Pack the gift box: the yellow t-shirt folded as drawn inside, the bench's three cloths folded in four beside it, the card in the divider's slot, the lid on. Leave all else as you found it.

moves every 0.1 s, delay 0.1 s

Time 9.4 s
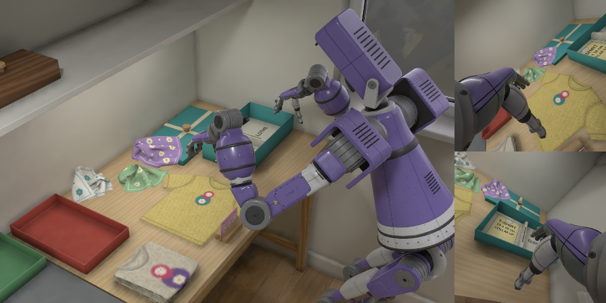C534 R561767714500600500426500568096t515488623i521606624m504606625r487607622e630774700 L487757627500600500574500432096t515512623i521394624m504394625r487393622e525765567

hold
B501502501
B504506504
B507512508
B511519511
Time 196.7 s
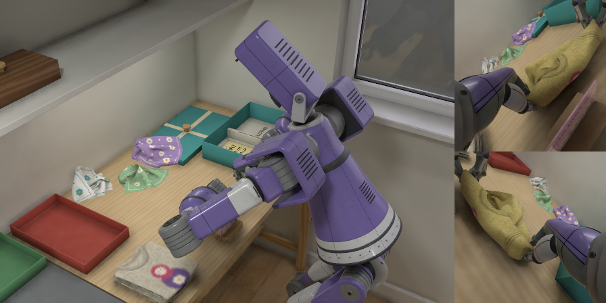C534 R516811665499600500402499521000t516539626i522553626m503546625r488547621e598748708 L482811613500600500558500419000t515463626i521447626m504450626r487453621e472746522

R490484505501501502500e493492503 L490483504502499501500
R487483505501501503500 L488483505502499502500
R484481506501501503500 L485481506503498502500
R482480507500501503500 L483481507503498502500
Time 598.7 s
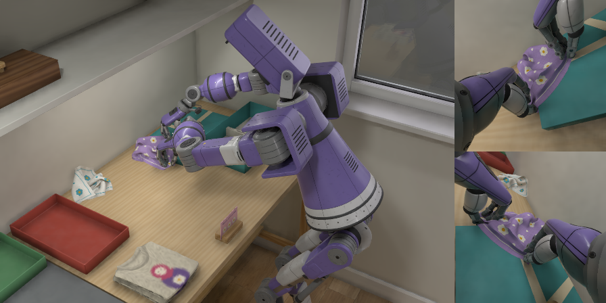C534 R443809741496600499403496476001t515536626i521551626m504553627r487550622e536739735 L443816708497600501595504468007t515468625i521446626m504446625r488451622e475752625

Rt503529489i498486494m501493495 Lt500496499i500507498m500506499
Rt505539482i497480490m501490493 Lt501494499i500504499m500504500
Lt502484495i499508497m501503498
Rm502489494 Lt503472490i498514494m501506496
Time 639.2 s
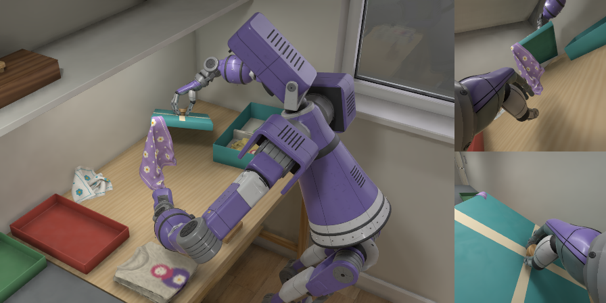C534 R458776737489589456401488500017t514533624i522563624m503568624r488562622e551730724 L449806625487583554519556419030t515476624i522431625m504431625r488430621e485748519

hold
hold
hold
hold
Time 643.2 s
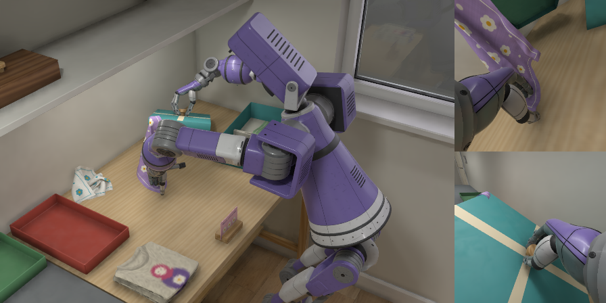C534 R458776737489589456401488500017t516533623i522563624m503567624r488562622e551730724 L439816667499600503531503405044t515483624i521425626m504424625r488424621e461716593

Lt500494500i500506500m500505500r500505500
L500502501i500506500m500505500r500504500
Lt500494500i500506500m500505500r500504500
Lt500493500i500506500m500505500r500504500
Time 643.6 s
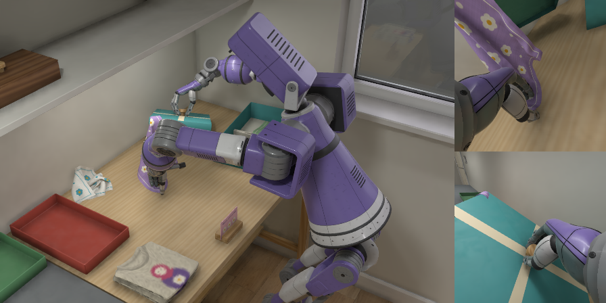C534 R458776737489589456401488500017t516533623i522563624m505568624r488562622e551730724 L439816667499600503531503405035t515481625i521432626m504431625r488430621e461716593

Lt500492500i500506500m500505500r500504500
Lt500492500i500506500m500505500r500504500
Lt500491499i500506500m500506500r500504500
Lt500490499i500506500m500506500r500504500
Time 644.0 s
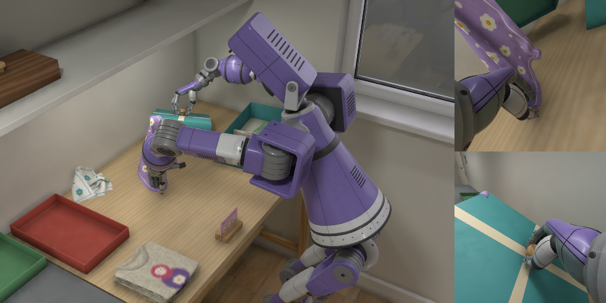C534 R458776737489589456401488500017t516533623i522562624m505568624r488562622e551730724 L439816667499600503531503405022t515477625i521440626m504438626r488435621e461716593

Lt500491499i500506500m500506500r500504500
Lt501493500i500507500m500506500r500504500
Lt501493500i500507499m500506500r500504500
Lt500493499i500507498m500506499r500504500
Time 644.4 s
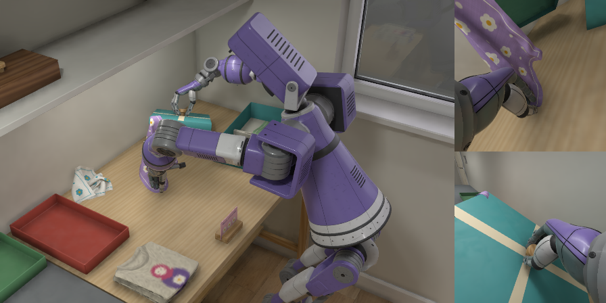C534 R458776737489589456401488500017t516533623i522563624m505568624r488562622e551730724 L439816667499600503531503405007t515469625i521448626m504446626r488440621e461716593

Lt500491499m500506499r500504500
Lt500492499m500505500r500504500
Lt500492499r500504500
Lr500504500
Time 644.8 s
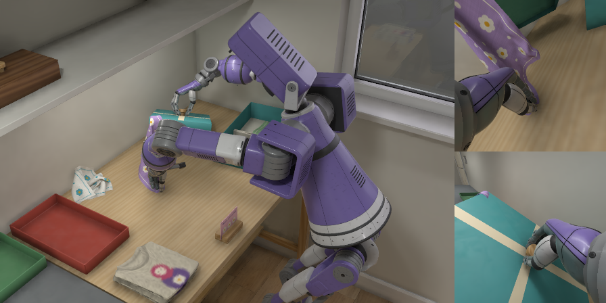C534 R458776737489589456401488500017t516533623i522562624m505568624r488562622e551730724 L439816667499600503531503405000t515465626i521451625m503452626r488445621e461716593

Lt502483494i499507497m501505497r500507500
Lt503471488i498515494m502508495
Lt505464483i498520491m502511494
hold
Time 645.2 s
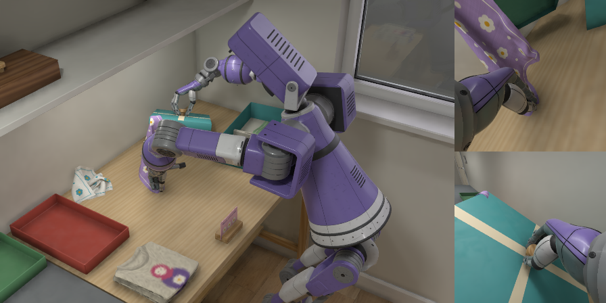C534 R458776737489589456401488500017t516533623i522562624m505568624r488562622e551730724 L439816667499600503531504405000t515463625i523450626m505452626r488452622e461716593

Lt504465483
hold
L499502500m503509494
Li498520490
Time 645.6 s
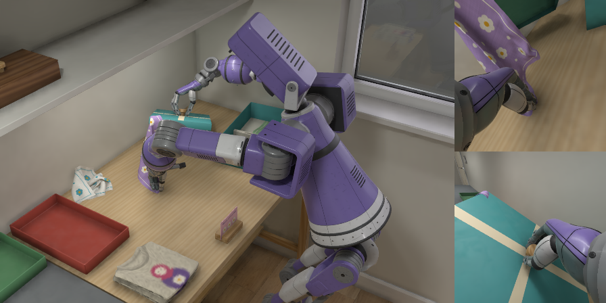C534 R458776737489589456401488500017t516533623i522562624m505568624r488562622e551730724 L439816667499600503531504405000t514461625i521451625m502453626r488453621e461716593

hold
hold
Rt503525490m500490497 L500501501
hold
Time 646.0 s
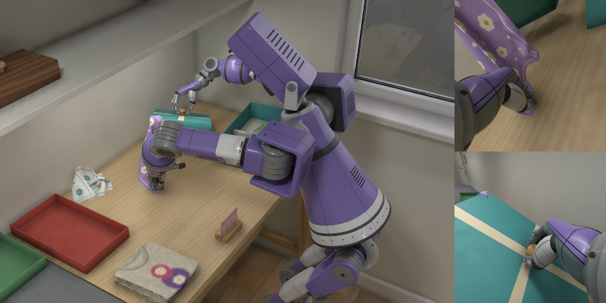C534 R458776737489589456401488500017t516533623i522562624m505568624r488562622e551730724 L439817667499600503531504405000t512453622i521453624m503456624r488453621e461716593

Lt506475486
Lm502507496
hold
L499500501
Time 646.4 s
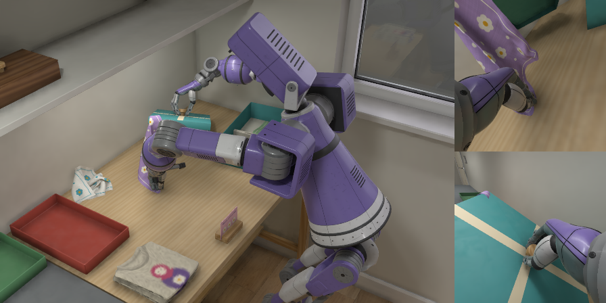C534 R458776737489589456401488500017t516533623i522562624m505568624r488562622e551730724 L439817667499600503531504405000t513453622i521453625m504455624r488453621e461716593

Lm501508496
hold
hold
hold
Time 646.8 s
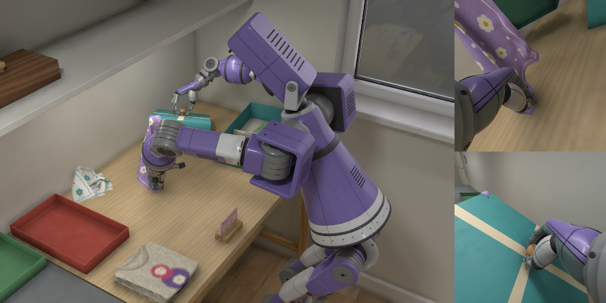C534 R458776737489589456401488500017t516533623i522562624m504568624r488562622e551730724 L439817668499600503531504405000t513452622i521453625m503455624r488453621e461716593

Lt506476487
hold
hold
hold
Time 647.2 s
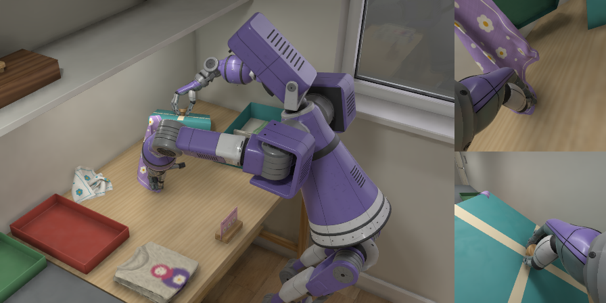C534 R458776737489589456401488500017t516533623i522562624m504568624r488562622e551730724 L439817668499600503531504405000t513452622i521453625m503455624r488453621e461716593

hold
L500499500
L500497499
L501494498
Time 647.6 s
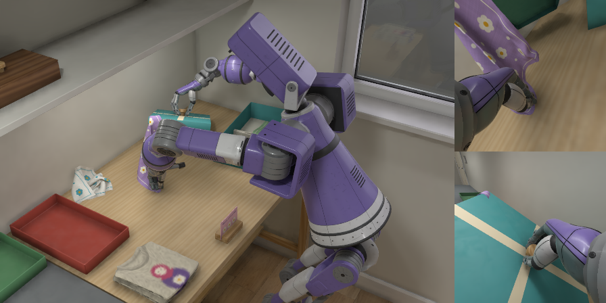C534 R458776737489589456401488500017t516533623i522562624m504568624r488562622e551730724 L439816668499600503531504405000t513452622i521453625m503455624r488453621e461716593

L501492497
L501492497
L500492497
L501494498
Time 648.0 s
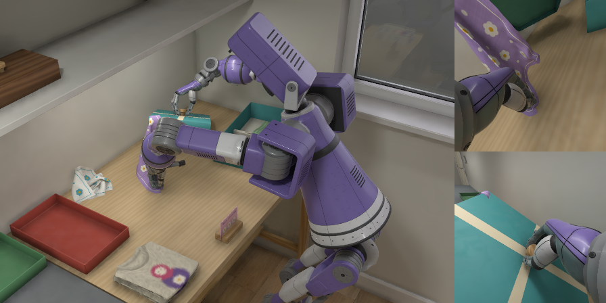C534 R458776737489589456401488500017t516533623i522562624m504568624r488562622e551730724 L439813666499600503531504405000t513451622i521453625m503455625r488453621e461714592

L500496498
L500498499
hold
hold
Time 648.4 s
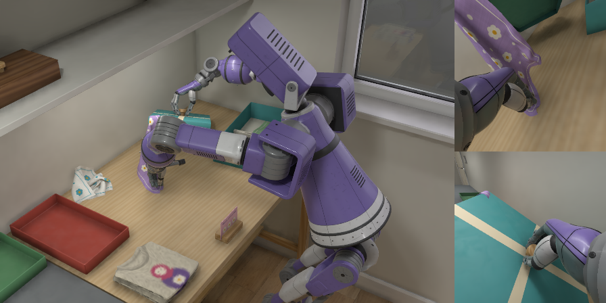C534 R458776737489589456401488500017t516533623i522562624m504568624r488562622e551730724 L439812666499600503531504405000t513451622i521453625m503455625r488453621e461712591

Lt502502501i499500500m501497500r500496500
Lt501505501i500498500m501496500
Lt502500499i500505498m501501499r500501500
Lt503487494i498515494m501506498
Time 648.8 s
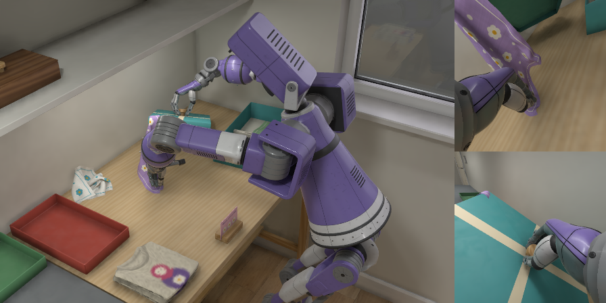C534 R458776737489589456401488500017t516533623i522562624m504568624r488562622e551730724 L439812666499600503531504405000t514453622i522448626m504453624r488450621e461712591

Lt505477488i496521490m501509496
Lt505475487
Lm501509495
hold
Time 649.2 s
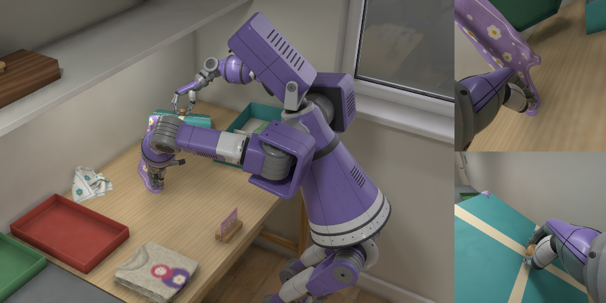C534 R458776737489589456401488500017t516533623i522562624m504568624r488562622e551730724 L439812666499600503531504405000t515452622i523452625m506454625r488453621e461712591

Lt504476487
Li496518491
hold
hold
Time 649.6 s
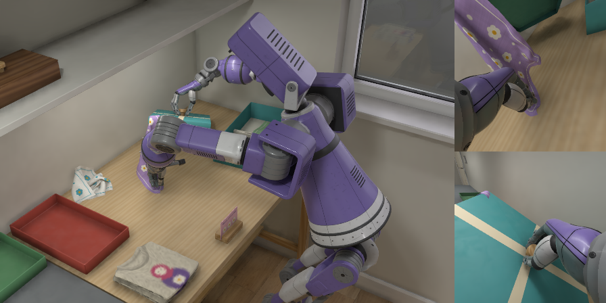C534 R458776737489589456401488500017t516533623i522562624m504568624r488562622e551730724 L439812666499600503531504405000t514450621i522452625m503454625r488453621e461712591

hold
hold
hold
hold
hold
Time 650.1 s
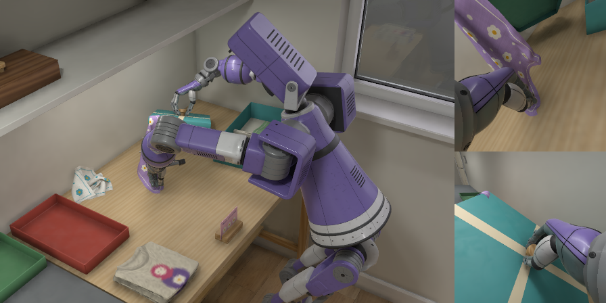C534 R458776737489589456401488500017t516533623i522562624m504568624r488562622e551730724 L439812666499600503531504405000t514451621i522452625m503454625r488453621e461712591

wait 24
Rt504525490i498484494
hold
hold
hold
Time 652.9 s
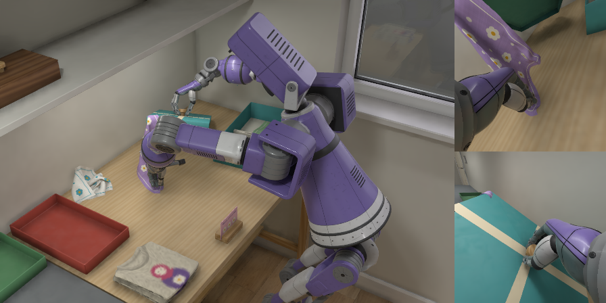C534 R458776737489589456401488500017t517533623i521563624m504567624r488562622e551730724 L439812666499600503531504405000t514451621i522452625m503454625r488453621e461712591

hold
hold
hold
hold
